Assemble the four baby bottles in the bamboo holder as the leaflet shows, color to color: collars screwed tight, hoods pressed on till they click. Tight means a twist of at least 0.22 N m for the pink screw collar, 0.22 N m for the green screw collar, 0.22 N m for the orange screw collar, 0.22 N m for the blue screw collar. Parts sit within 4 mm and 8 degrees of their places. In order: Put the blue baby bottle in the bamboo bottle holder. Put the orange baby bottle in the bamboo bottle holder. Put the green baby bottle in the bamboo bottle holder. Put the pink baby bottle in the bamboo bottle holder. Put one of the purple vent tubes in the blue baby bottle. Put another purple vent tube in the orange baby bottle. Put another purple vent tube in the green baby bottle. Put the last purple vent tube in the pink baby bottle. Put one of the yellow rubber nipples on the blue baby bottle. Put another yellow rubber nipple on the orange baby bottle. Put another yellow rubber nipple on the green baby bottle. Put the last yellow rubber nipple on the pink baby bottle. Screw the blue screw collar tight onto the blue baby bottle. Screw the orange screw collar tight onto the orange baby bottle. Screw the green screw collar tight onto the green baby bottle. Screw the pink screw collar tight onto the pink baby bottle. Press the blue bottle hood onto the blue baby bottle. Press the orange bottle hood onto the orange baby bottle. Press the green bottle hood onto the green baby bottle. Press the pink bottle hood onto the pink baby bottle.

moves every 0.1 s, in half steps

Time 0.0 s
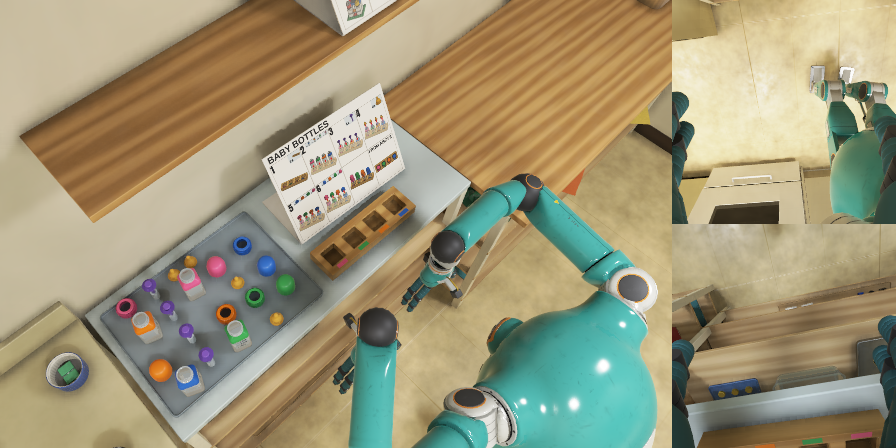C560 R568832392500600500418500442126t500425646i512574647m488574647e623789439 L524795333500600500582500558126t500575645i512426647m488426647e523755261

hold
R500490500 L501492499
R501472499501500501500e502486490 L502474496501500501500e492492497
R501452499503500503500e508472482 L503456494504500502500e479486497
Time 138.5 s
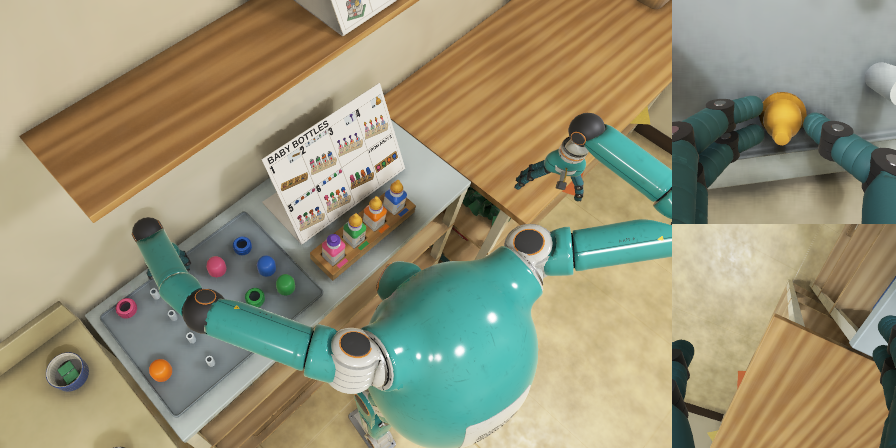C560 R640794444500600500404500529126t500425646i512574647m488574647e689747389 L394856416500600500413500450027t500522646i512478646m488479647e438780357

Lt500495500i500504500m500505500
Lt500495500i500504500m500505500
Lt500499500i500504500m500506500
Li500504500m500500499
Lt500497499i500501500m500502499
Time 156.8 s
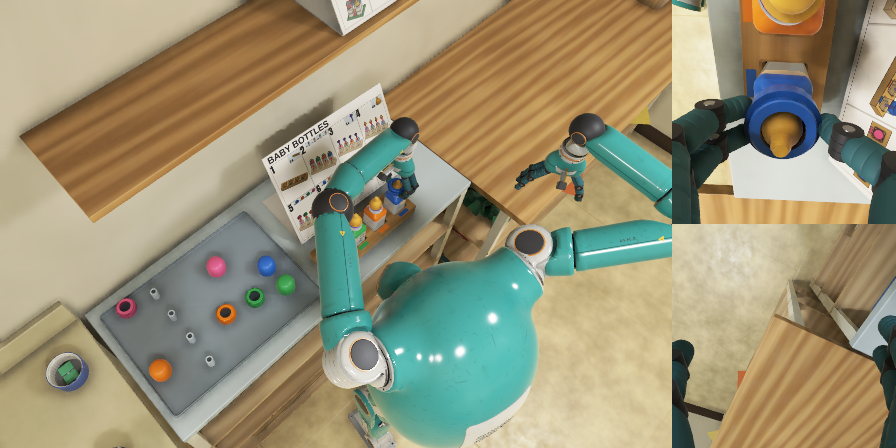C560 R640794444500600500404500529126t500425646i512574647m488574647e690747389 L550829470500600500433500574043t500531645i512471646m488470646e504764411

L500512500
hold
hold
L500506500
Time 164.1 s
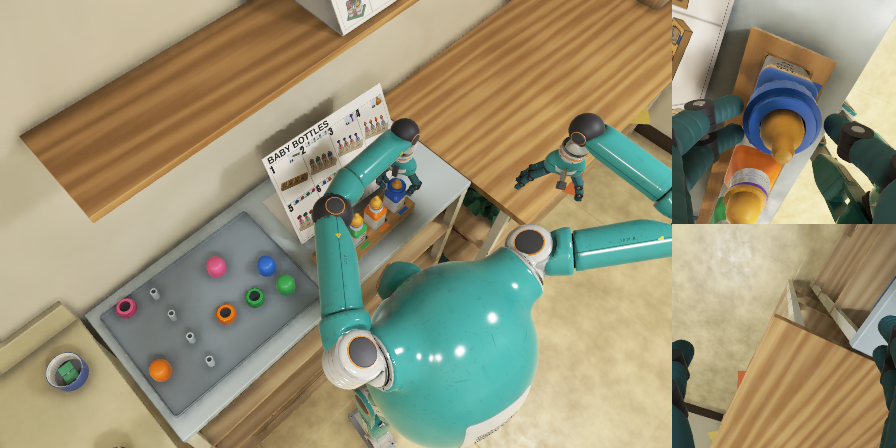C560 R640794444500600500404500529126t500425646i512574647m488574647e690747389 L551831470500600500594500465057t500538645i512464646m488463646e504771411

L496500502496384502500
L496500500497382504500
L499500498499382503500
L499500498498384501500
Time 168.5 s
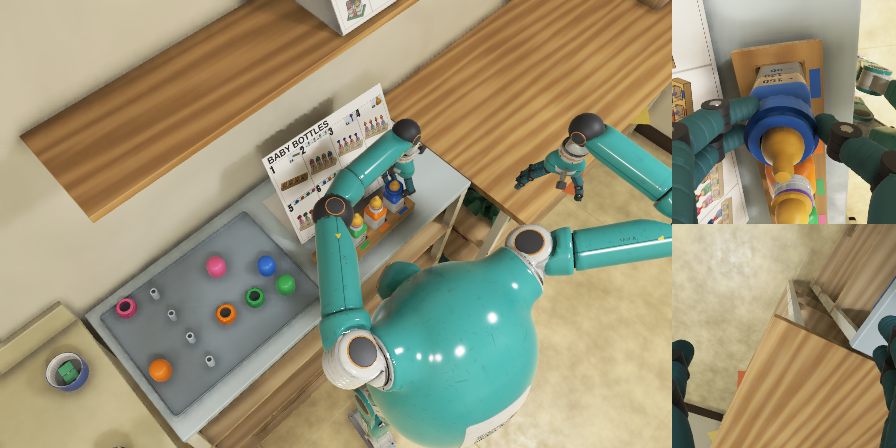C560 R640794444500600500404500529126t500425646i512574647m488574647e690747390 L551831471499600501557501418040t500529645i512475645m488468646e504772412

L499504494500616496500
L499504494498608496500
L498504496499566498500
L498504496497524499500
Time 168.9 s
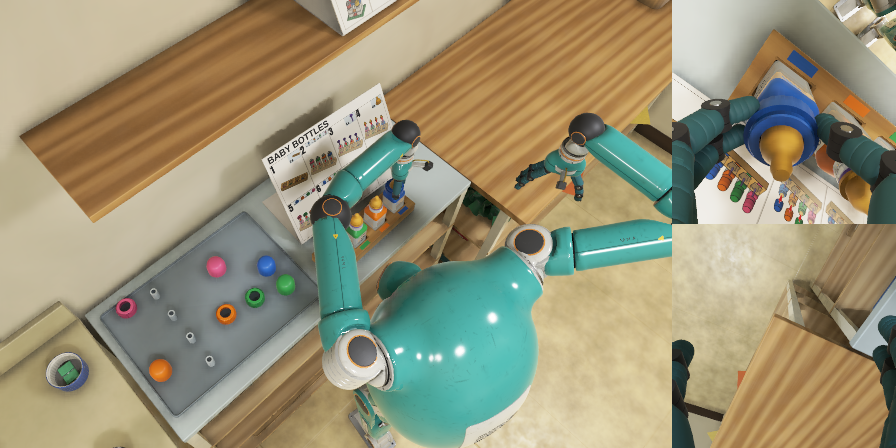C560 R640794444500600500404500529126t500425646i512574647m488574647e690747389 L552831470500600501479501402040t500529645i512475645m488468646e503773411

hold
hold
L500500500500500500500
hold
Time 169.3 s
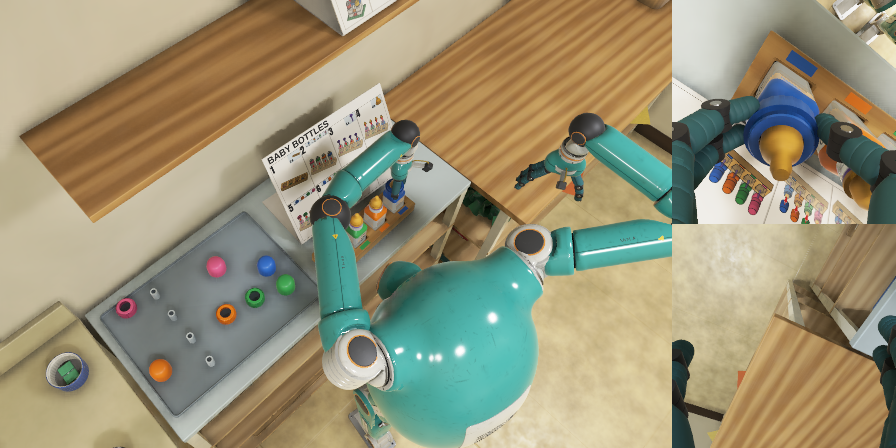C560 R640794444500600500404500529126t500425646i512574647m488574647e690747389 L552831470501600502474502403040t500529645i512475645m488468646e503773411

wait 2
Lt500477492i500515496m500521495
Lt500490498i500506499m500509499
Lt500501500i500499500m500499500
Lt500502500i500498500m500498500
Lt500503500i500498500m500498500
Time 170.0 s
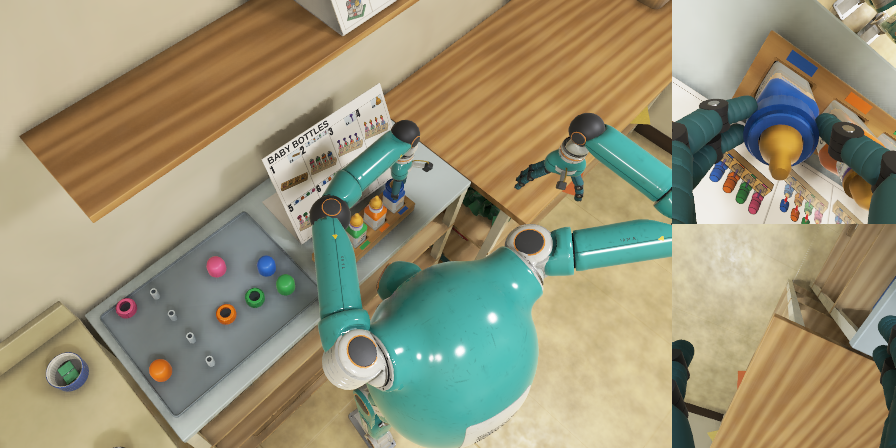C560 R640794444500600500404500529126t500425646i512574647m488574647e690747389 L552831470501600502475502403045t500531645i512473646m488465646e503773411

Lt500503500i500497500m500497500
Lt500506500i500491500m500495500
Li500491500
Lm500499500
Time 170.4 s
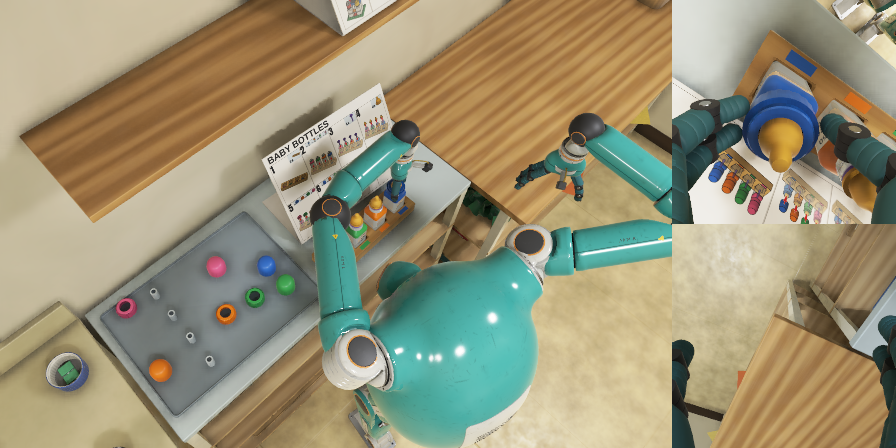C560 R640794444500600500404500529126t500425646i512574647m488574647e690747389 L552831470500600501475501403055t500536645i512466646m488461646e503773411

Lm500502500
L500500500500496500500
L500502500496464502500i500500501
L499502498495422503500
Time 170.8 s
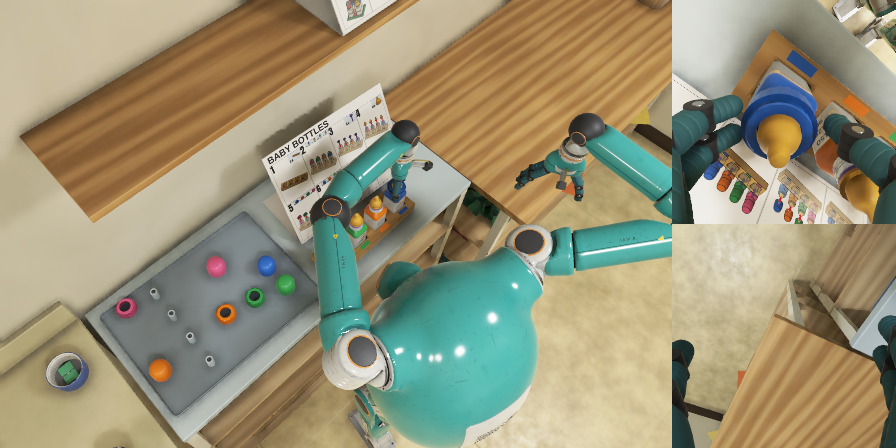C560 R640794444500600500404500529126t500425646i512574647m488574647e690747389 L551831470500600500486500401057t500537645i512463646m488463646e504773411

L500502500496400502500
L498500501498396501500
L498500501498396501500
L499500503497396504500
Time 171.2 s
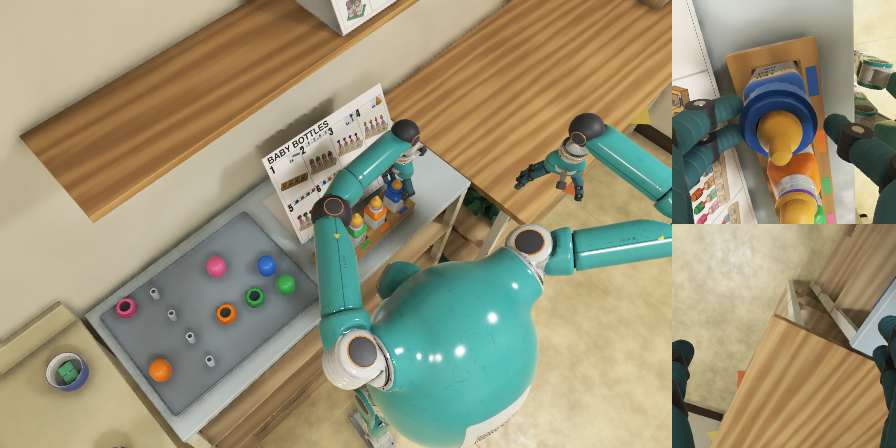C560 R640794444500600500404500529126t500425646i512574647m488574647e690747389 L551831470500600500559500419057t500537645i512464647m488463646e504772411

L499502503497396504500
L498500501498396501500
L496500502498394501500
L498500501496396502500
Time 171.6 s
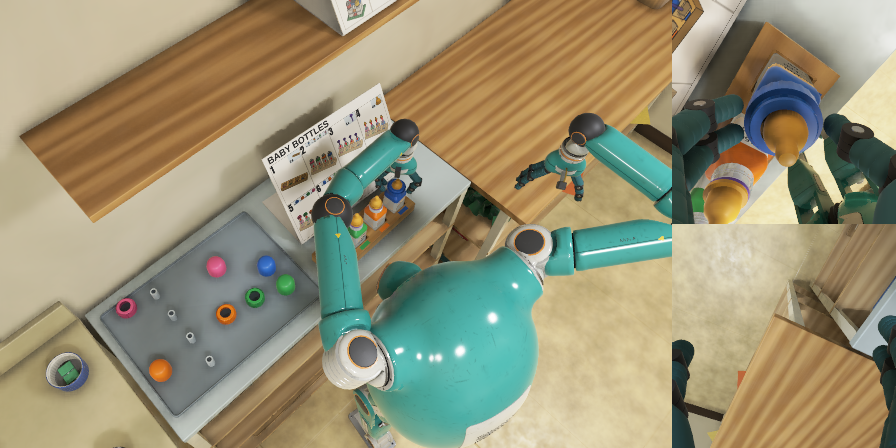C560 R640794444500600500404500529126t500425646i512574647m488574647e690747389 L551831470500600500599500485057t500537645i512464647m488463646e504771411

L500500500496396502500
L497500499499394503500
L497500499499396503500
L499500498496396502500
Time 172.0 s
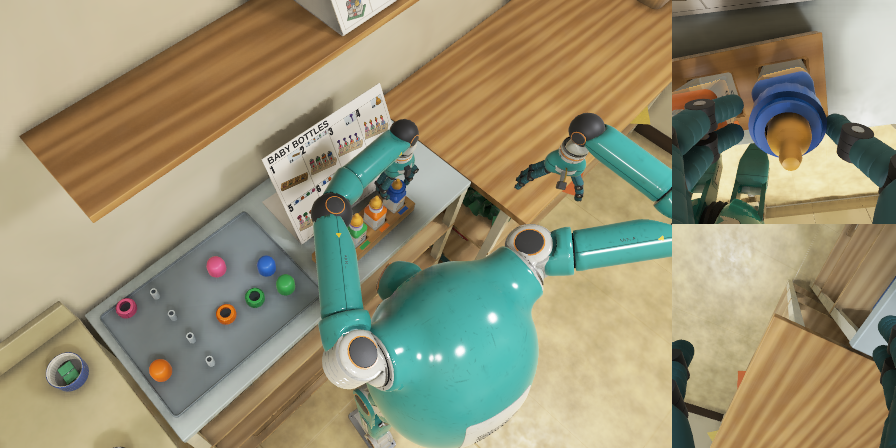C560 R640794444500600500404500529126t500425646i512574647m488574647e690747389 L550831470500600500580500560057t500537645i512464647m488463646e504770411

L499500498496396502500
L499500498498396501500
L499498498498396501500
L499498498496398502500t500498500i500503500m500502500
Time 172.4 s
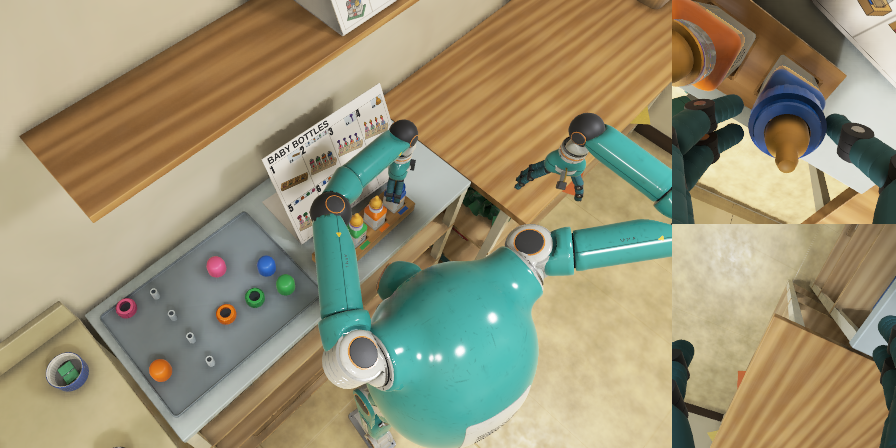C560 R640794444500600500404500529126t500425646i512574647m488574647e690747389 L550831470500600500513500599057t500538645i512464647m488463646e503768411

L499500498498432501500t500495500i500505500m500505500
L500502500500474500500i500505500
L500500500500494500500t500495500i500505500m500505500
Lt500495500i500505500m500505500
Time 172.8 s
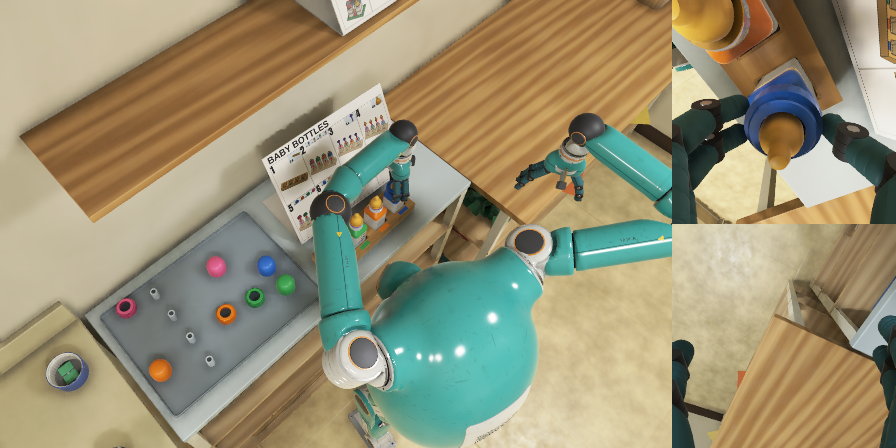C560 R640794444500600500404500529126t500425646i512574647m488574647e690747389 L550831470500600500482500598049t500534645i512468647m488467646e503768411

L500500500t500501500i500501500m500505500
L500500500500504500500t500501500m500505500
L500502500500534500500t500491498i500507498m500505499
L501502502502574499500t500479494i500515496m500511497
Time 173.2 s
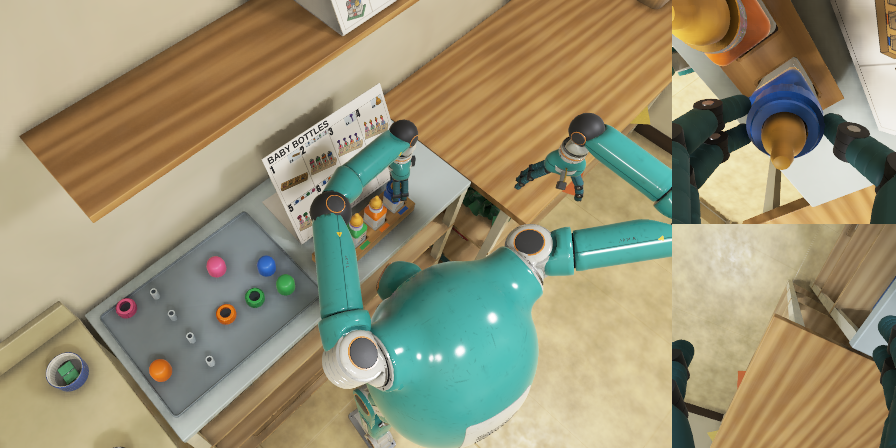C560 R640794444500600500404500529126t500425646i512574647m488574647e690747389 L550831470500600500492500600047t500534646i512469647m488471647e503768411

L499502503502596499500t500470490i500521494m500518495
L501502502502598499500i500521494m500519495
L501502502504598498500i500522494
L501502502504600498500m500520495
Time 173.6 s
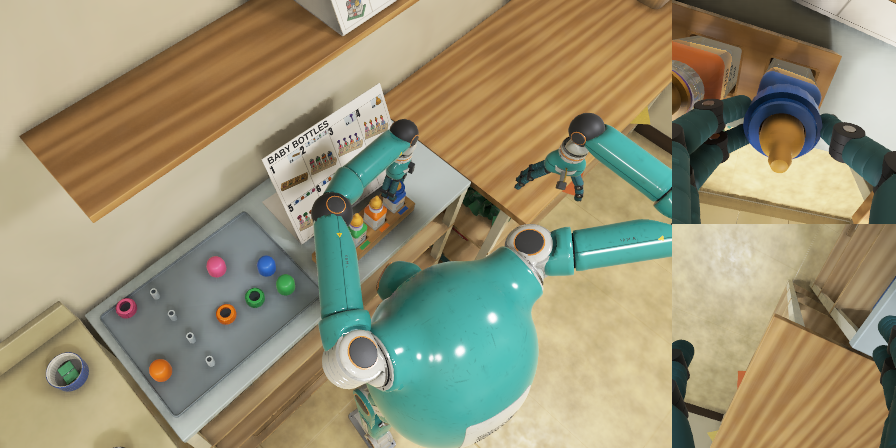C560 R640794444500600500404500529126t500425646i512574647m488574647e690747389 L550832470500600500553500585043t500531645i512470646m488471646e504770411

L501502502502602499500
L503502501501600497500
L503502501503598496500
L504504500503600496500
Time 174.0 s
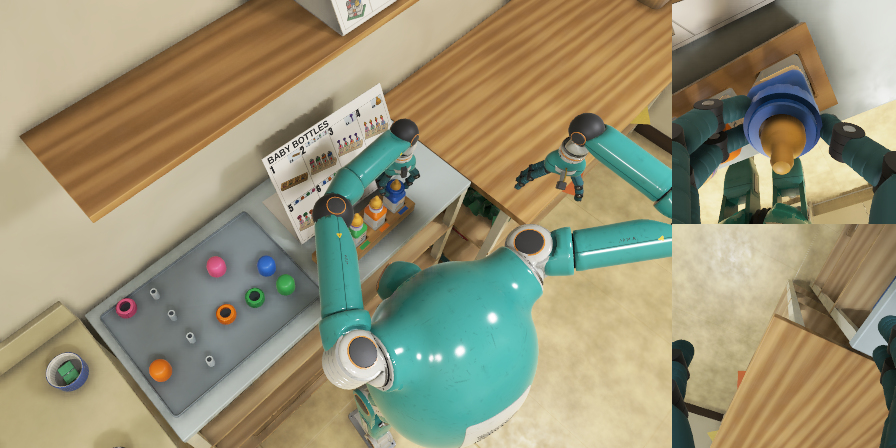C560 R640794444500600500404500529126t500425646i512574647m488574647e690747389 L550832470499600500599501516043t500531645i512470646m488471646e504771411

L504504500503602496500
L504504500503598496500
L505504497501578497500
L505504497500550496500
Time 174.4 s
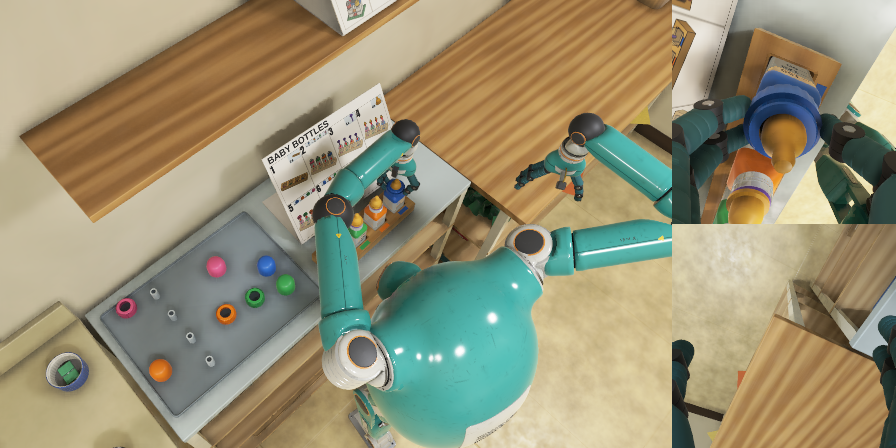C560 R640794444500600500404500529126t500425646i512574647m488574647e690747390 L551832471498600501589502454043t500531645i512470646m488471646e505772412

L505504497500536496500
L503504496498532496500
L504504496498532496500
L504504496498532496500
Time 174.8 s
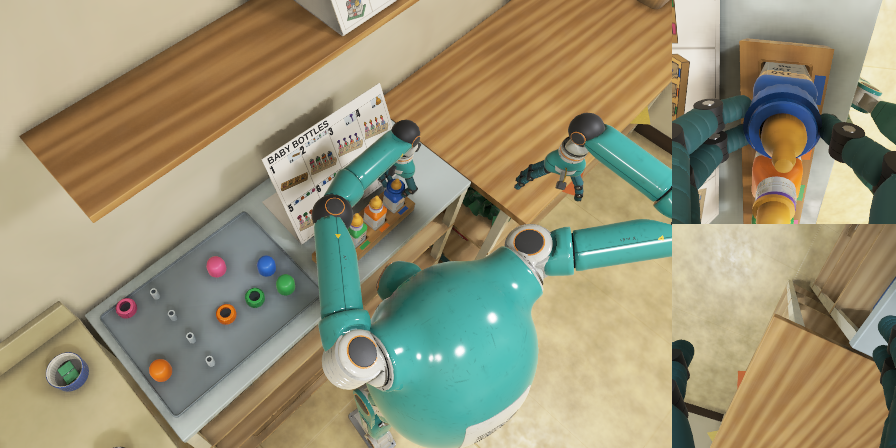C560 R640794444500600500404500529126t500425646i512574647m488574647e690747390 L551832471498600501571502429043t500531645i512470646m488471646e504772412

L504506496498532496500
L504506496496532497500
L504506496496530497500
L504504494496528497500
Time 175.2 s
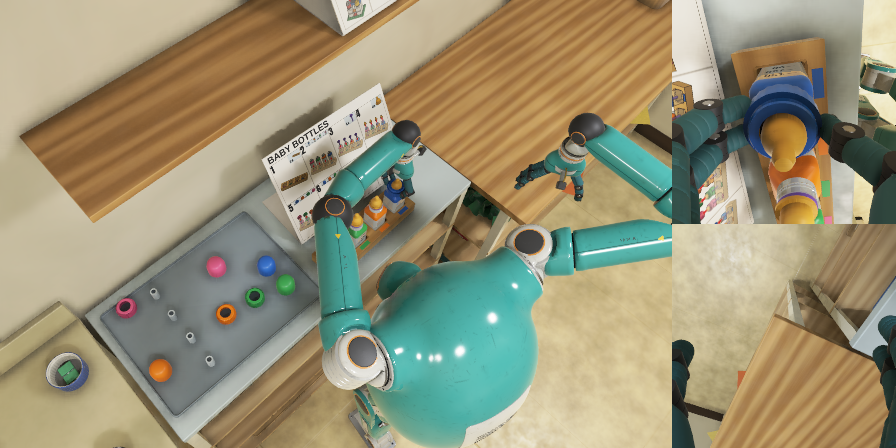C560 R640794444500600500404500529126t500425646i512574647m488574647e690747390 L551832471498600502552502415043t500531645i512470646m488471646e504772412

L502504495496526497500
L502504495496526497500
L504504494496526497500
L504504494496526497500
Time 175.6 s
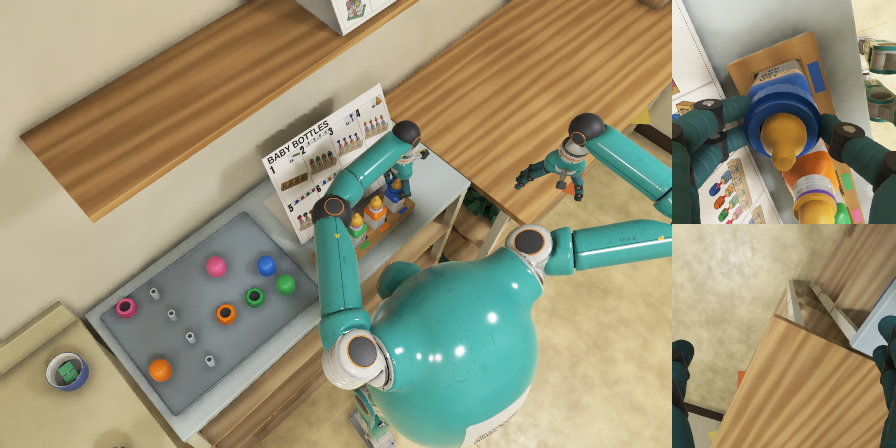C560 R640794444500600500404500529126t500425646i512574647m488574647e690747389 L551832471499600502534502406043t500531645i512470646m488471646e504773412

L502504495496526497500
L502504495496528497500
L502504495496528497500
L504504494496526497500
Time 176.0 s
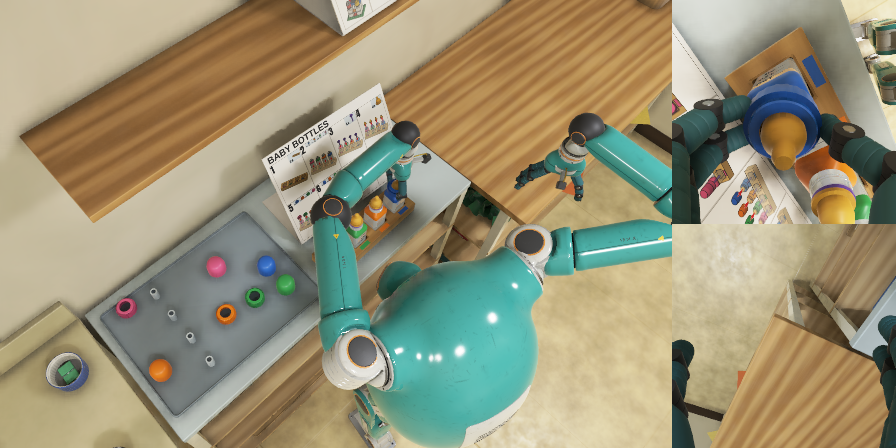C560 R640794444500600500404500529126t500425646i512574647m488574647e690747389 L551832471499600502515502401043t500531645i512470646m488471646e503773411

L504504494495522498500
L500500500500498500500
hold
hold
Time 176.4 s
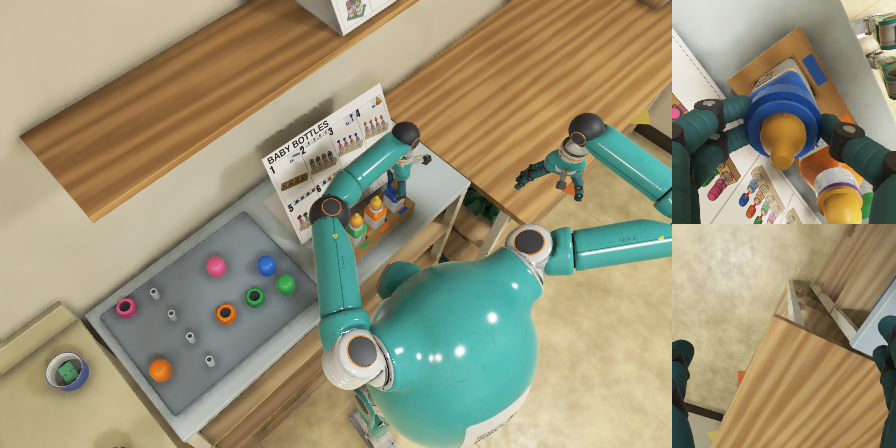C560 R640794444500600500404500529126t500425646i512574647m488574647e690747389 L551832471499600504512504401043t500531645i512470646m488471646e503773411

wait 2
Lt500477492i500519495m500517495
Lt500490498i500508499m500507499
Lt500501500i500499500m500499500
Lt500502500i500498500m500498500
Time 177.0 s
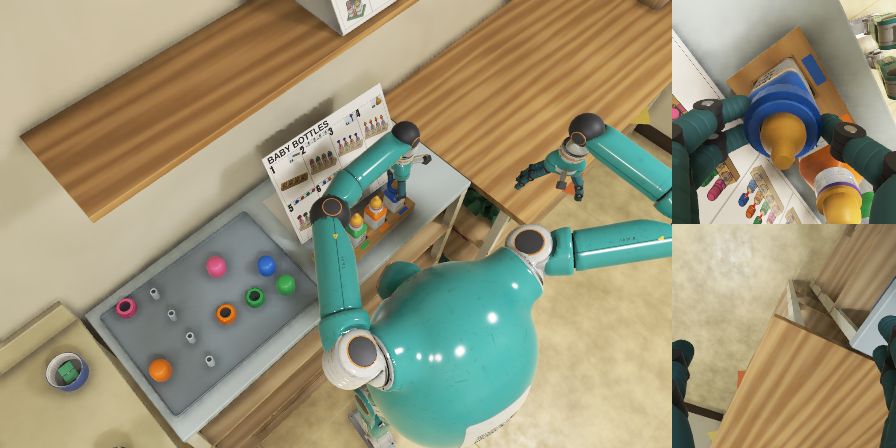C560 R640794444500600500404500529126t500425646i512574647m488574647e690747389 L551832471499600503512503401046t500533645i512469647m488469646e503773411

Lt500503500i500497500m500497500
L500500500t500503500i500497500m500497500
Lt500504500i500496500m500495500
hold
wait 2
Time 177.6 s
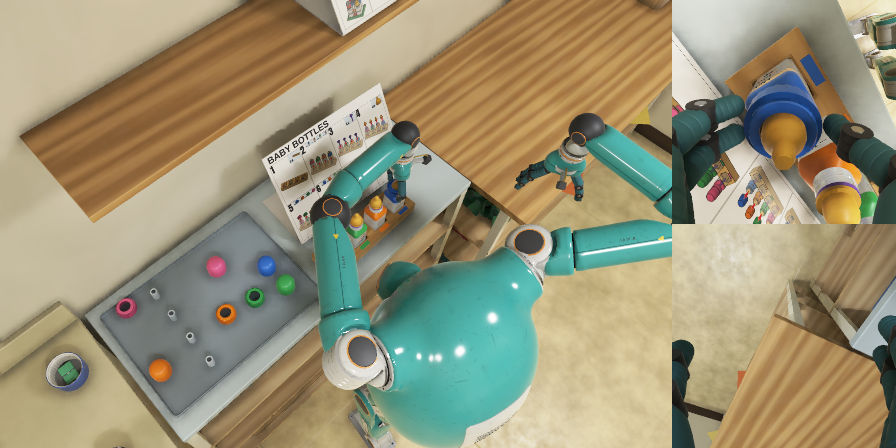C560 R640794444500600500404500529126t500425646i512574647m488574647e690747389 L551832471499600502512502401056t500537645i512464646m488464646e503773411

hold
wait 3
L500484500
L500462500
L498436501
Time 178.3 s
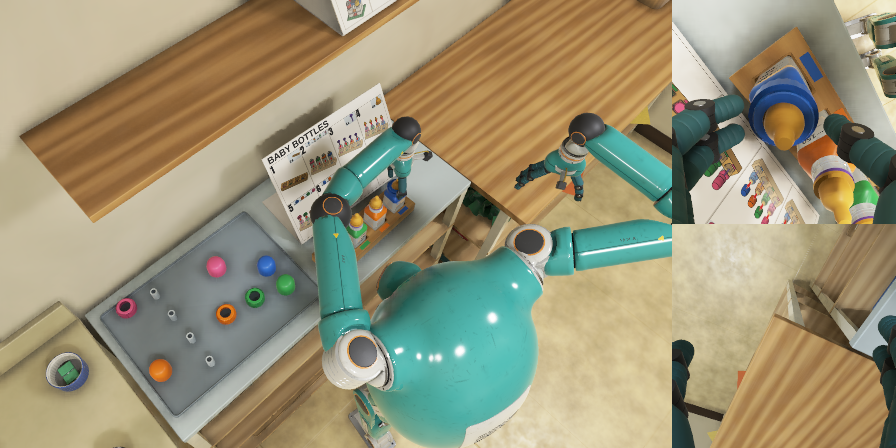C560 R640794444500600500404500529126t500425646i512574647m488574647e690747389 L551826471499600502512502401056t500537645i512464646m488464646e503771411

L496422497500496500500
L485430488500488500500
L469448478498480501500t500502500i500498500m500498500
L444474461498464501500
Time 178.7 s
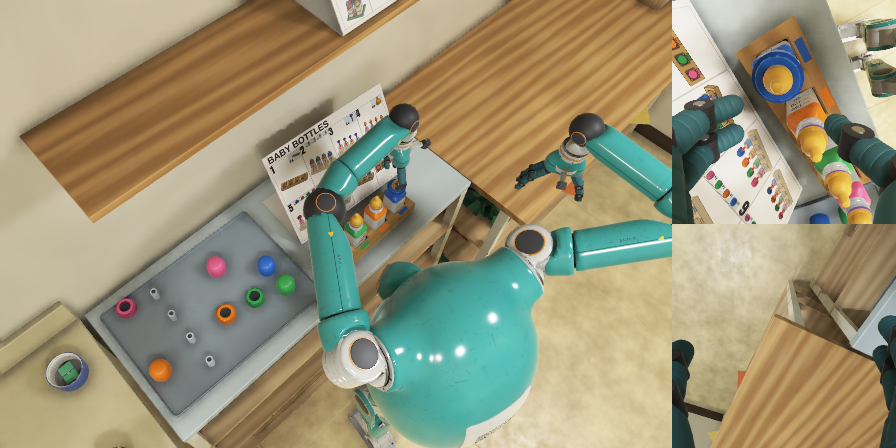C560 R640794444500600500404500529126t500425646i512574647m488574647e690747389 L546813467499600502524503403058t500538645i512463646m488463646e500762409

L423490445498448501500
L408498434497440499500
L403498428497436499500
L402500426498436501500
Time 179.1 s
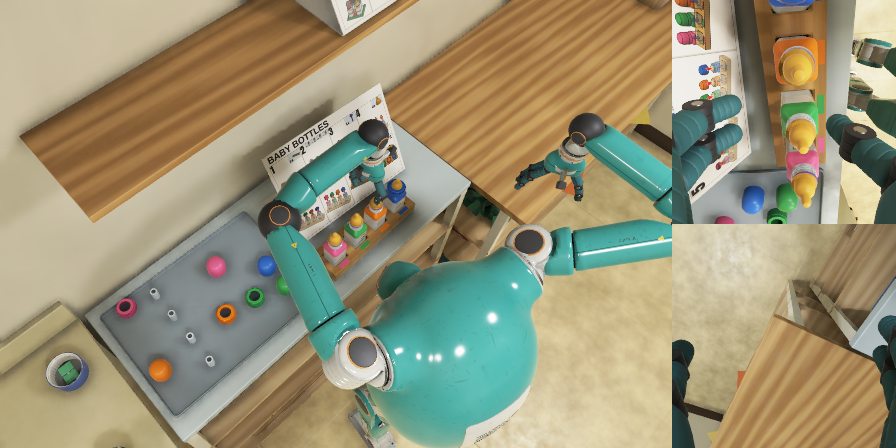C560 R640794444500600500404500529126t500425646i512574647m488574647e690747389 L526812452499600502564502424060t500539645i512462646m488462646e476760400

L400502427496434502500
L401502429496434500500
L401502429497434499500
L402500426497434499500
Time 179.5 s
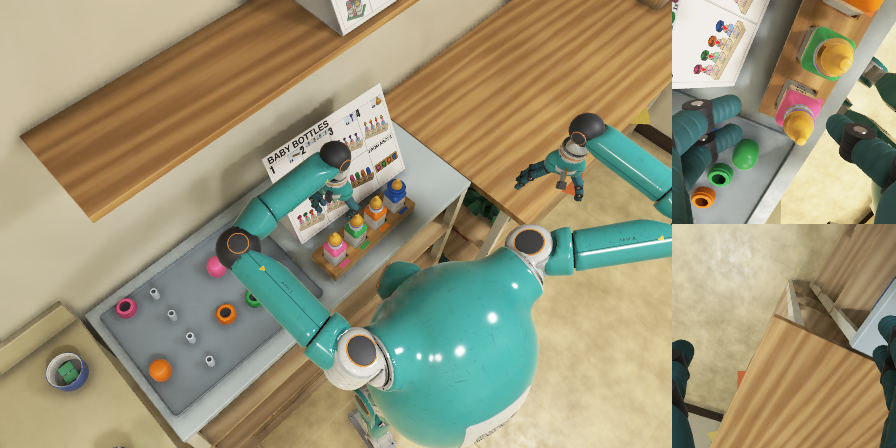C560 R640794444500600500404500529126t500425646i512574647m488574647e690747389 L504812437499600501593501464060t500539645i512462646m488462646e456759383

L402502426497434499500e435488403
L402508426498436501500
L404514430498436501500
L408530432497438499500
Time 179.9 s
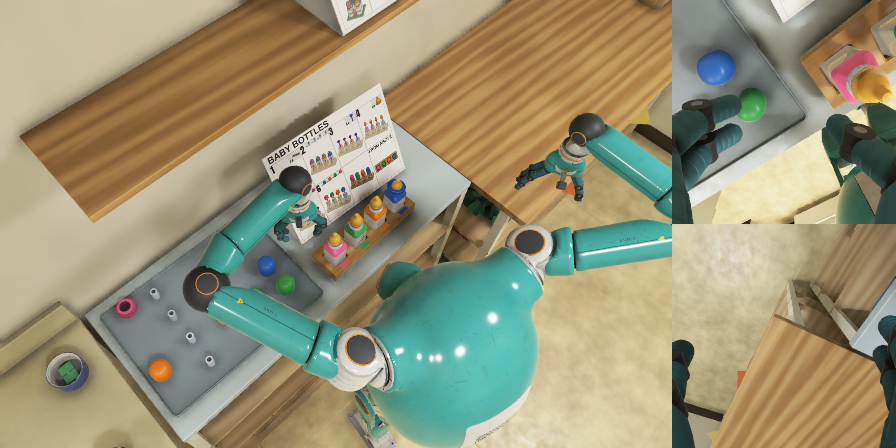C560 R640794444500600500404500529126t500425646i512574647m488574647e690747389 L483815421500600501599500513060t500539645i512462646m488462646e442758361

L408544432498440501500
L408552432498440501500
L411552435498440501500
L410552433498440501500e491508411
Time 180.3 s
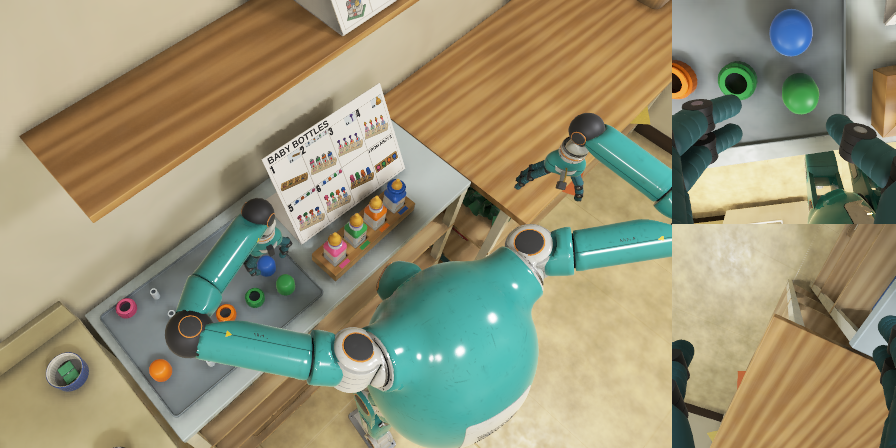C560 R640794444500600500404500529126t500425646i512574647m488574647e690747389 L463826407500600500583499556060t500539645i512462646m488462646e436762339

L413552434498442501500e497502414
L413552434501442502500e503502418
L414550436501442502500
L423546440501448502500
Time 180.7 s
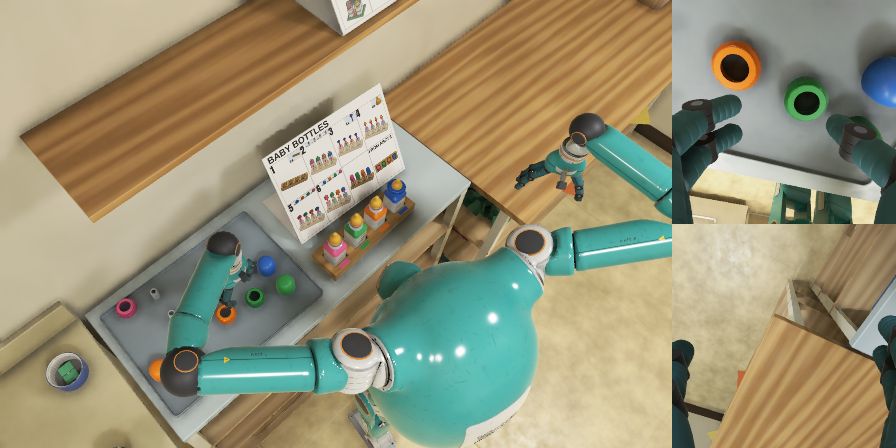C560 R640794444500600500404500529126t500425646i512574647m488574647e690747389 L444837393500600501551499586060t500539645i512462646m488462646e436763321

L437544451500456500500
L454532467500470500500
L471524479498482501500
L487512491499492503500
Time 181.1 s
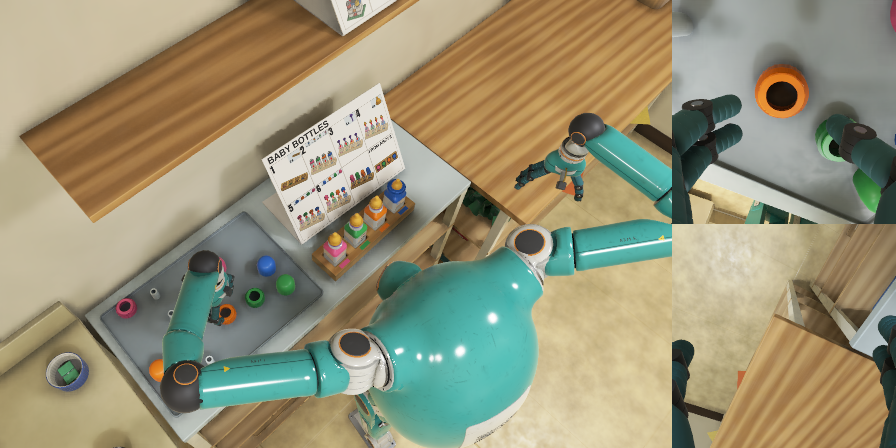C560 R640794444500600500404500529126t500425646i512574647m488574647e690747390 L435844387501600501533499594060t500539645i512462646m488462646e437764314

hold
L500500500500500500500
hold
L500502500
L503518501
L503538501
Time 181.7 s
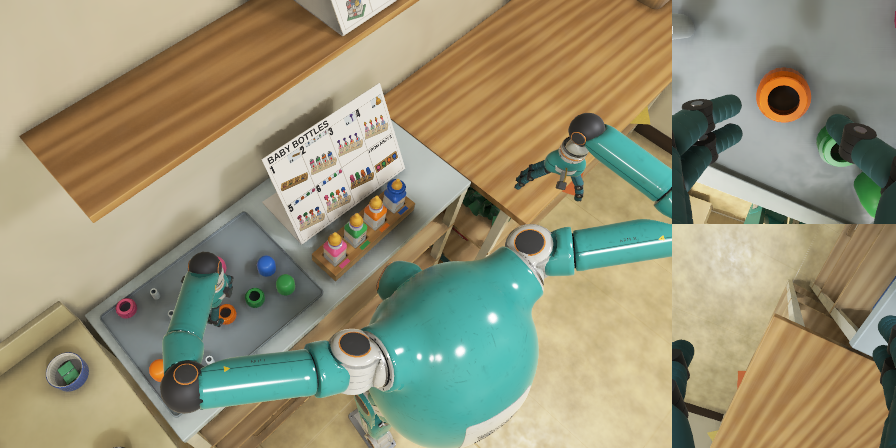C560 R640794444500600500404500529126t500425646i512574647m488574647e690747390 L435846386500600501532499595060t500539645i512462646m488462646e437764314

L500550500
L498552501
L500542500
L502528499
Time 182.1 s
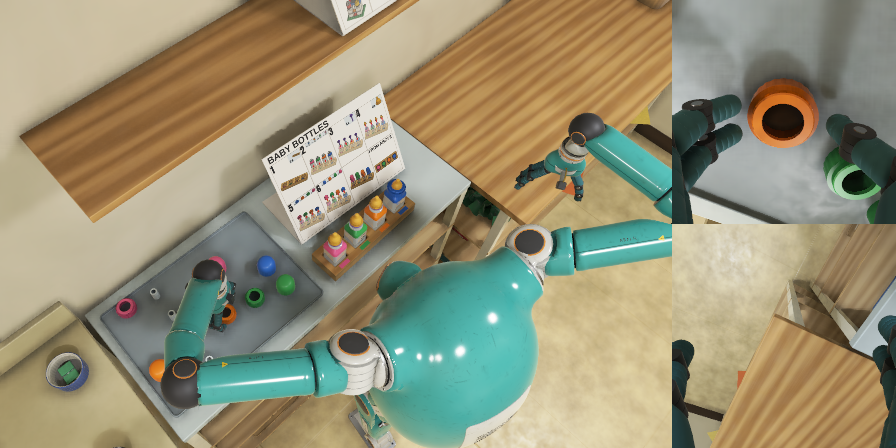C560 R640794444500600500404500529126t500425646i512574647m488574647e690747390 L435856386501600501532499595060t500539645i512462646m488462646e436768317

L500514500
hold
hold
Lt500496500i500504500m500504500
Lt500495500i500505500m500505500
